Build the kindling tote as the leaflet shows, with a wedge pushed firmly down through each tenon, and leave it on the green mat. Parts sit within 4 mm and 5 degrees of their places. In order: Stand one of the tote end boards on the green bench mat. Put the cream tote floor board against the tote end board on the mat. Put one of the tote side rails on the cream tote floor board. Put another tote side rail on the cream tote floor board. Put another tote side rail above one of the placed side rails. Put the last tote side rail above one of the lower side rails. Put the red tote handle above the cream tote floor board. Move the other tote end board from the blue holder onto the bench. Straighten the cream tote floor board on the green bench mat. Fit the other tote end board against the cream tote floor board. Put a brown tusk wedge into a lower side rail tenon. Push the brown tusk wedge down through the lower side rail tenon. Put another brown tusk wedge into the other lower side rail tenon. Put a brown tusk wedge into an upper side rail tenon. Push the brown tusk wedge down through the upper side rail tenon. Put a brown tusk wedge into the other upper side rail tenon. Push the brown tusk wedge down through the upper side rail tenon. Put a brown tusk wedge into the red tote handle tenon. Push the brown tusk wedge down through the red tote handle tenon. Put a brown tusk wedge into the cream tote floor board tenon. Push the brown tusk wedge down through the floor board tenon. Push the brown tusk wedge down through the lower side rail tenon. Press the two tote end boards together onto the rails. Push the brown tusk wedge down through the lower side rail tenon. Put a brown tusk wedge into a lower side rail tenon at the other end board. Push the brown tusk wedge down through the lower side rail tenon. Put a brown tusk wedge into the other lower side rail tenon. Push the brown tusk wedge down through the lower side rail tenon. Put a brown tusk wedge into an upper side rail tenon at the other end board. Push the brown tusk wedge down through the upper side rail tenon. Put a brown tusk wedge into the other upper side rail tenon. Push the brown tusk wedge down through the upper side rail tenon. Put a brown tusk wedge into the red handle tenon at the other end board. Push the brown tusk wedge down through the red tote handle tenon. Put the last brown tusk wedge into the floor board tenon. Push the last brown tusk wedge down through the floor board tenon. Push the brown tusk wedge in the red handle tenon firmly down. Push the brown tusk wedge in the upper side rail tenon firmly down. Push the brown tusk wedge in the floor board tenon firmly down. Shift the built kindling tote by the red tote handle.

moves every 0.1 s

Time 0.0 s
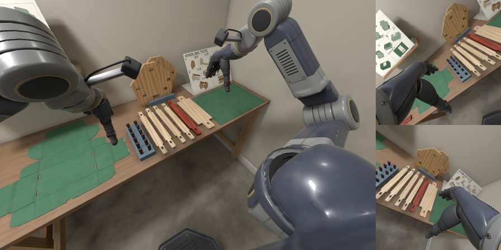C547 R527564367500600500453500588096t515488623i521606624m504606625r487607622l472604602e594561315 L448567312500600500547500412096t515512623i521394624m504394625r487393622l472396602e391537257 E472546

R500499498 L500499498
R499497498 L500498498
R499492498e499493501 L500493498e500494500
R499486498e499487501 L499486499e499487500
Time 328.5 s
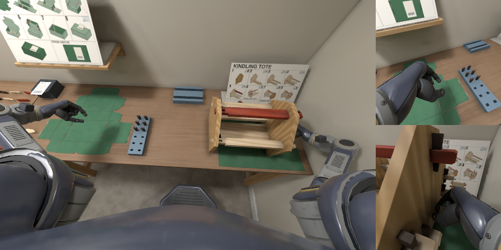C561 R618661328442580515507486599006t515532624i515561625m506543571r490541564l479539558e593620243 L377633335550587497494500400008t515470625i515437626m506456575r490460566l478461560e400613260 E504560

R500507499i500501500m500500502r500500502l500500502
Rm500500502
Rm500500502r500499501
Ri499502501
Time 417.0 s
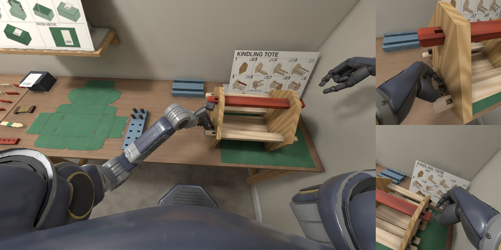C561 R616584334466594503507500600007t515531625i515562625m506544574r490540566l479539559e619589252 L526638324558578475492475403005t515468624i516439626m507455563r490457556l478459551e434626272 E504560

hold
hold
hold
hold
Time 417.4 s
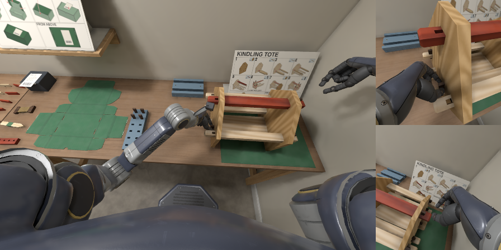C561 R616584334466594503507500600007t515531625i515562625m506544574r490540566l479539559e619589252 L526638324558578475492475403006t515468624i516439626m507455563r490457556l478459551e434626272 E504560

hold
Lt500488497
hold
hold
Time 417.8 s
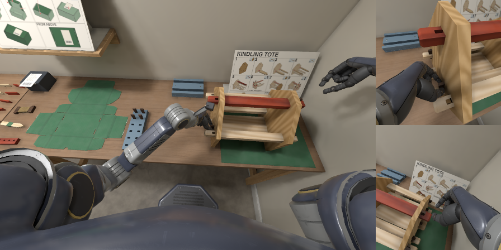C561 R616584334466594503507500600007t515531625i515562625m506544574r490540566l479539559e619589252 L526638324558578475492475403005t515468624i516439626m507455563r490457556l478459551e434626272 E504560

hold
Lt500489497
hold
hold
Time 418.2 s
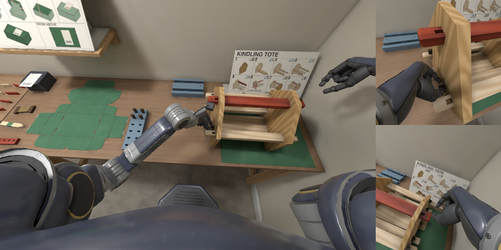C561 R616584334466594503507500600007t515531625i515562625m506544574r490540566l479539559e619589252 L526638324558578475492475403005t515468624i516439626m507455563r490457556l478459551e434626272 E504560

hold
hold
hold
hold
hold
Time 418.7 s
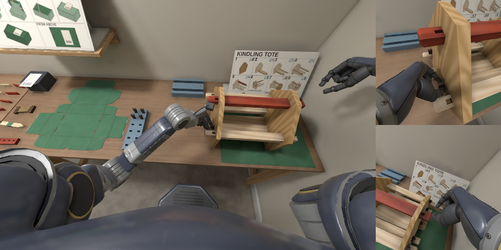C561 R616584334466594503507500600007t515531625i515562625m506544574r490540566l479539559e619589252 L526638324558578475492475403005t515468624i516439626m507455563r490457556l478459551e434626272 E504560

hold
hold
hold
hold
hold
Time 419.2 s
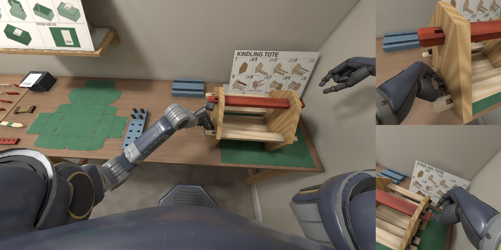C561 R616584334466594503507500600007t515531625i515562625m506544574r490540566l479539559e619589252 L526638324558578475492475403005t515468624i516439626m507455563r490457556l478459551e434626272 E504560

hold
hold
hold
Lt500490497
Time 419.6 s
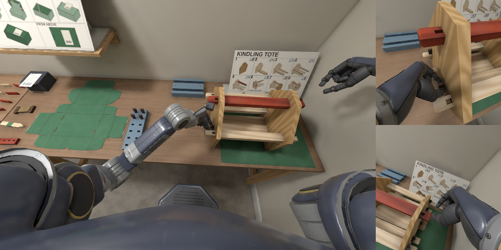C561 R616584334466594503507500600007t515531625i515562625m506544574r490540566l479539559e619589252 L526638324558578475492475403005t515468624i516439626m507455563r490457556l478459551e434626272 E504560

hold
hold
Lt500490496
hold
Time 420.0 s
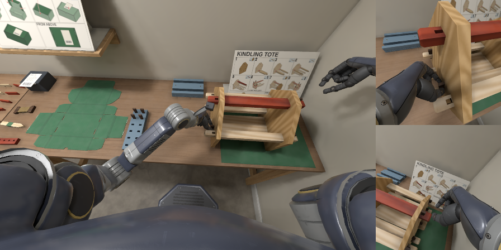C561 R616584334466594503507500600007t515531625i515562625m506544574r490540566l479539559e619589252 L526638324558578475492475403005t515468624i516439626m507455563r490457556l478459551e434626272 E504560

hold
hold
hold
Lt500489497
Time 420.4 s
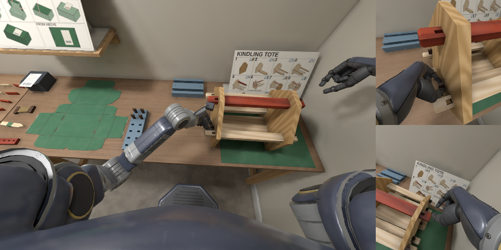C561 R616584334466594503507500600007t515531625i515562625m506544574r490540566l479539559e619589252 L526638324558578475492475404006t515468623i516439626m507455563r490457556l478459551e434626272 E504560

hold
hold
hold
hold
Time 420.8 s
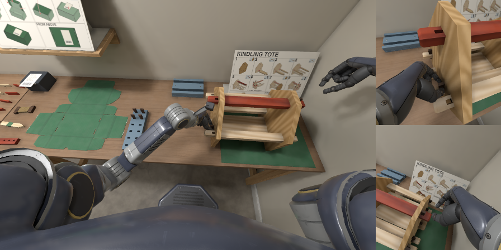C561 R616584333466594503507500600007t515531625i515562625m506544574r490540566l479539559e619589252 L526638324558578475492475404006t515468624i516439626m507455563r490457556l478459551e434626272 E504560

hold
hold
L498498501
L498495501
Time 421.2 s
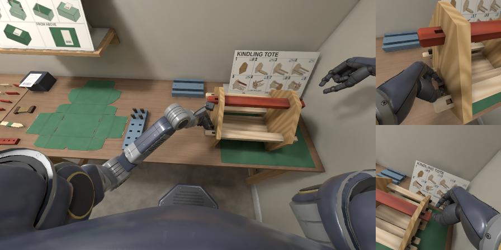C561 R616584334466594503507500600007t515531625i515562625m506544574r490540566l479539559e619589252 L526638324558578475492475404005t515468624i516439626m507455563r490457556l478459551e434626272 E504560

L498492500t500490498
L498489500
L498487501
L499487502t502493498
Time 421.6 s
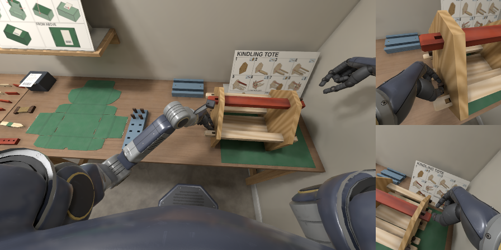C561 R616584333466594503507500600007t515531625i515562625m506544574r490540566l479539559e619589251 L526634324558578476493475403002t513464623i516439626m507455563r490457556l478459551e434625274 E504560

L499489502
L499492502t503495499e497495510
L499495502t502496499
Lt501498499
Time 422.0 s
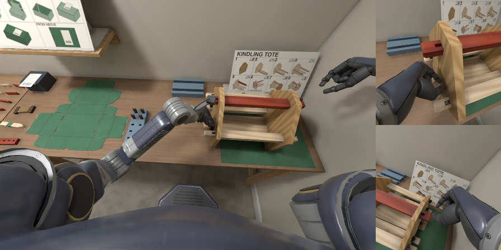C561 R616584333466594503507500600007t515531625i515562625m506544574r490540566l479539559e619589251 L526631325558578476493475403000t516462623i516439626m507455563r490457556l478459551e433624277 E504560

Lt500501500
Lt500503500
Lt500504501
Lt499505501i500499500m500500502r500501501l500501501
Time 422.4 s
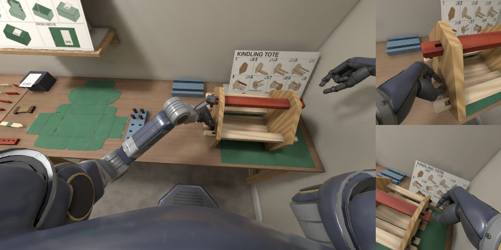C561 R616584333466594503507500600007t515531625i515562625m506544574r490540566l479539559e619589251 L526631325558578476493475403001t516463623i516439626m507455563r490457556l478459551e434624277 E504560

Lt499504502m500502503r500502503l500501504
Lt499504501i499499500m500501507r500502506l500501503
Lm500500505r500501504l501502503
Lm500500503l501502503
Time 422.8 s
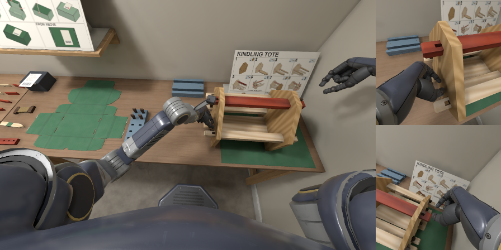C561 R616584333466594503507500600007t515531625i515562625m506544574r490540566l479539559e619589251 L526631325558578476493475403005t515468624i516438626m507457568r490460560l478460554e434624277 E504560

Lm500500502r500500502l501501503
L499500499m500500502
L499503499m500500502r500500502l501500502
L499507499m500500502r500500502l500500502
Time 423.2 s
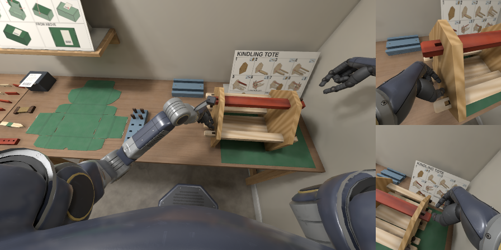C561 R616584333466594503507500600007t515531625i515562625m506544574r490540566l479539559e619589251 L526632325558578476493475403006t515468624i515438626m507457571r490460563l479462558e434624277 E504560

L498510498m500500502r500500502
L499511498m499500502r500500502
L499510498m499500502
L499508499r500500501
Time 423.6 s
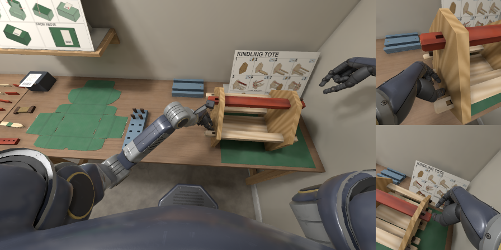C561 R616584333466594503507500600007t515531625i515562625m506544574r490540566l479539559e619589251 L526636325558578476493475403007t516469624i515438626m506457574r490460566l478461559e434625273 E504560

L499507499
L499507499
L500506499t497498500
hold
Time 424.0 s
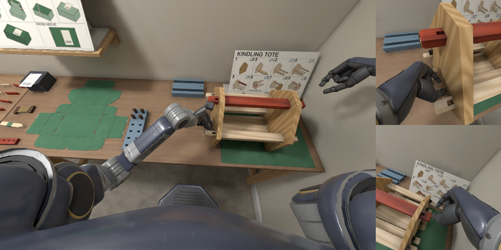C561 R616584333466594503507500600007t515531625i515562625m506544574r490540566l479539559e619589251 L526638325558578476493475403008t517471625i515438626m506457574r490460566l478461559e434626272 E504560

Lt497497500
hold
Lt496496499
hold
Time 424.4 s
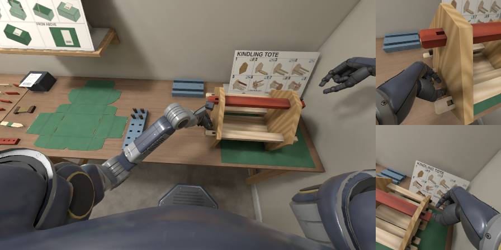C561 R616584333466594503507500600007t515531625i515562625m506544574r490540566l479539559e619589251 L526638325558578476493475403008t517470625i515438626m506457574r490460566l478461559e434626272 E504560

hold
L499503499t496496499
Lt495496499
Lt495495499
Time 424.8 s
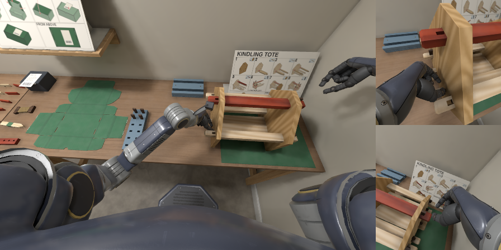C561 R616584333466594503507500600007t515531625i515562625m506544574r490540566l479539559e619589251 L526638325558577476493475403007t516470625i515438626m506457574r490460566l478461559e434626272 E504560

hold
Lt495495499
hold
Lt494495498
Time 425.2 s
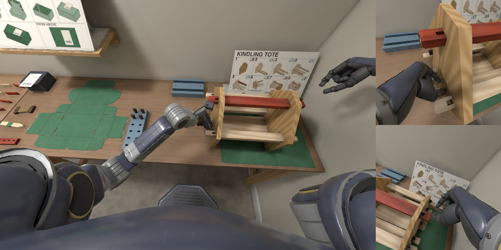C561 R616584333466594503507500600007t515531625i515562625m506544574r490540566l479539559e619589251 L526638325558577476493475403007t516469625i515438626m506457574r490460566l478461559e434626272 E504560

hold
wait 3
Lt494495499
hold
hold
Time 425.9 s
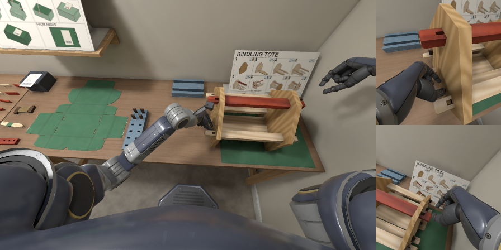C561 R616584333466594503507500600007t515531625i515562625m506544574r490540566l479539559e619589252 L526638325558577476493475403007t516469625i515438626m506457574r490460566l478461559e434626272 E504560

hold
Lt493494498
hold
hold
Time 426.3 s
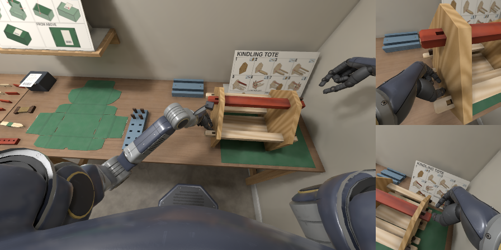C561 R616584333466594503507500600007t515531625i515562625m506544574r490540566l479539559e619589252 L526638325558577476493475403006t515469625i515438626m506457574r490460566l478461559e434626272 E504560

hold
hold
hold
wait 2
L499506501
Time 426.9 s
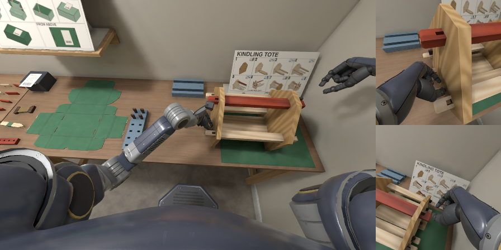C561 R616584334466594503507500600007t515531625i515562625m506544574r490540566l479539559e619589252 L526638325559577476492475403006t515469624i515438626m506457574r490460566l478461559e434626272 E504560

L499507501
L499507501
hold
hold
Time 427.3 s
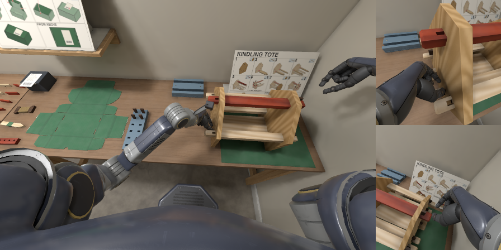C561 R616584334466594503507500600007t515531625i515562625m506544574r490540566l479539559e619589252 L526638325559577475492475403007t516470625i515438626m506457574r490460566l478461559e434626272 E504560

hold
Lt493492498
hold
Lt492492498
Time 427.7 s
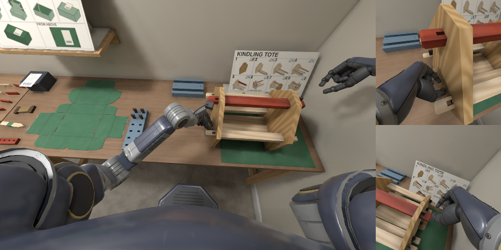C561 R616584334466594503507500600007t515531625i515562625m506544574r490540566l479539559e619589252 L526638325559577475492475403007t515470625i515438626m506457574r490460566l478461559e434626273 E504560

Li500499500
L499505500
L498503500t492493497i500499500
L494500502501500501500
L487497504502499501500t493493497
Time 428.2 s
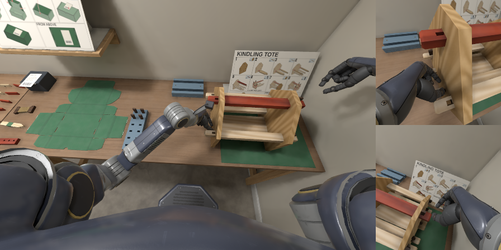C561 R616584334466594503507500600007t515531625i515562625m506544574r490540566l479539559e619589252 L526638325558577475492475404007t515469624i516437626m506457574r490460566l478461559e434626272 E504560

L477496507503499501500
L467496509503499501500
L459498509503500502500t505502501e492503480
L454499509503500502500t507506502e493504477
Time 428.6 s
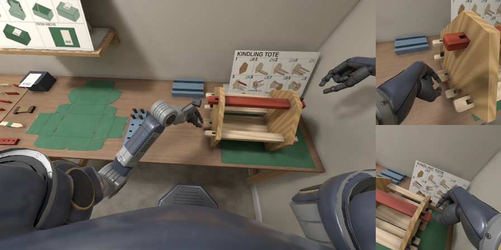C561 R616584333466594502507500600007t515531625i515562625m506544574r490540566l479539559e619589251 L512637329557580479494479402001t509464622i516437626m506457574r490460566l478461559e431628264 E504560

L450500510503500502500t506506502e497504476
L448502511504500503500e500504478
L448502511504500503500e500503483
L448502511504501503500e498501488
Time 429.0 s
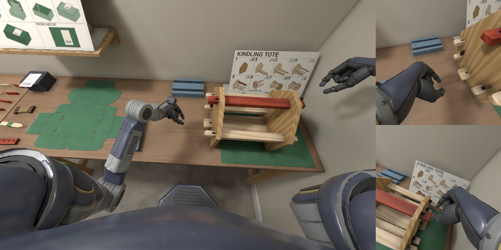C561 R616584333466594503507500600007t515531625i515562625m506544574r490540566l479539559e619589251 L490637334554583484495484401007t515469624i516437626m506457574r490460566l478461559e431629254 E504560

L447503511504501503500e496499493
L447503511503500503500
L447502511503500503500
L448503511504500503500
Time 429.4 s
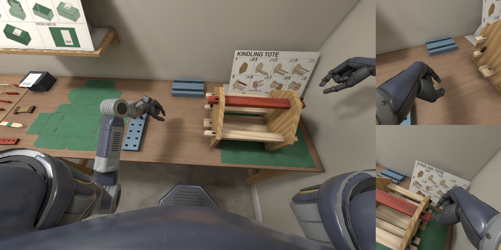C561 R616584333466594503507500600007t515531625i515562625m506544574r490540566l479539559e619589251 L466638340550586488495489401007t515469624i516437626m506457574r490460566l478461559e429629252 E504560

L448503511504500503500
L448503512504500503500e478493504
L448503512503500503500
L447504512503500503500
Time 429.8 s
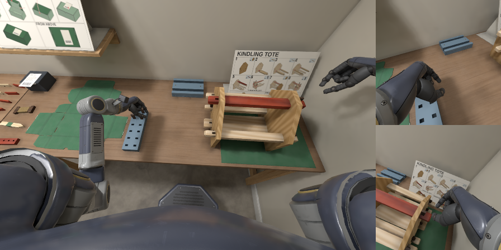C561 R616584333466594503507500600007t515531625i515562625m506544574r490540566l479539559e619589251 L443640346546588493495494400007t515469624i516437626m506457574r490460566l478461559e420626253 E504560

L449505511504500503500
L452505511504500503500
L461504509503500502500
L474503506502500501500
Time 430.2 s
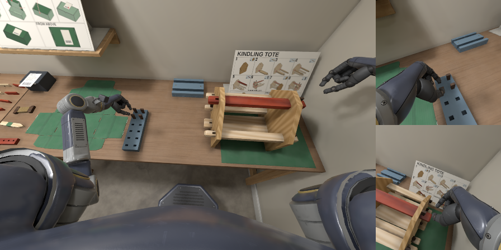C561 R616584333466594503507500600007t515531625i515562625m506544574r490540566l479539559e619589251 L423642351543590497494499400007t515469624i516437626m506457574r490460566l478461559e413623255 E504560

L486502502501500501500
hold
hold
L500500499
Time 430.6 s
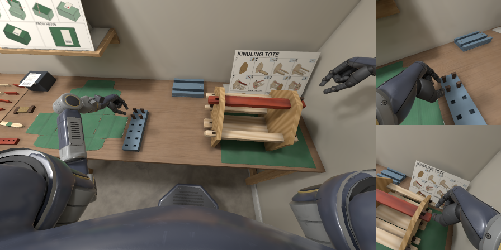C561 R616584333466594503507500600007t515531625i515562625m506544574r490540566l479539559e619589251 L419643352542591498494500400007t515469624i516437626m506457574r490460566l478461559e412622256 E504560

hold
hold
L501502499
L503506499
L506511499e503501497
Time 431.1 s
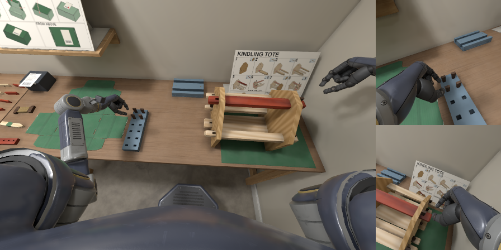C561 R616584333466594503507500600007t515531625i515562625m506544574r490540566l479539559e619589251 L420644352542591498494500400007t515469624i516437626m506457574r490460566l478461559e413622256 E504560

L508515499
L508517498
L507516498
L505511499
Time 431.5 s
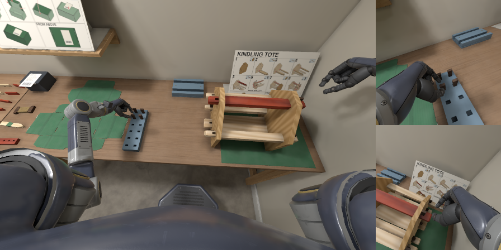C561 R616584333466594503507500600007t515531625i515562625m506544574r490540566l479539559e619589251 L423651352542590498494500400007t515469624i516437626m506457574r490460566l478461559e416624254 E504560

L503506499
L501503499499500500500
hold
hold
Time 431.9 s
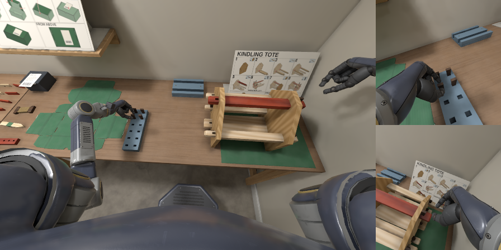C561 R616584333466594503507500600007t515531625i515562625m506544574r490540566l479539559e619589251 L424653352542591497494499400007t515469624i516437626m506457574r490460566l478461559e416624254 E504560

Li500501500
Lt500496500i500505500
hold
Lt500496500i500506500
Lt500496500i501506500
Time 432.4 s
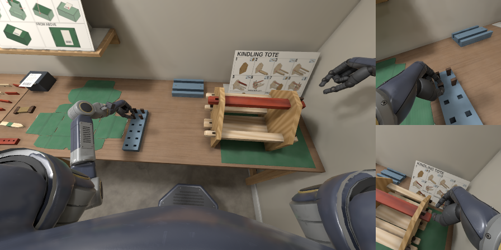C561 R616584333466594503507500600007t515531625i515562625m506544574r490540566l479539559e619589251 L424653352542591497494499400002t515466624i516442626m506457574r490460566l478461559e416624254 E504560

Li501506500
Lt500500501
Lt501496499i501506498
L500500499t501491497i501509496m501500497r500500497l501499498
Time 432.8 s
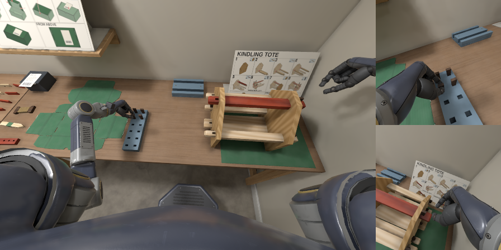C561 R616584333466594503507500600007t515531625i515562625m506544574r490540566l479539559e619589251 L424653352542591497495499400000t515466625i516446626m506457574r490460566l478461559e416624254 E504560

Lt501487495i501510495
Li502510496m500500497r500500497l501499497
L500498499t501488496i502512496m500500497r500500497
L500496499m500500497l500500498
